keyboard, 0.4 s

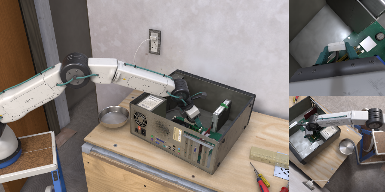R 249 813 1043, 44 88 19, 39 0 -92, 52. Camera 1725, 0 54 84, 100 0 0

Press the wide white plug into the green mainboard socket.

> d3 r9 w4 j1 x3
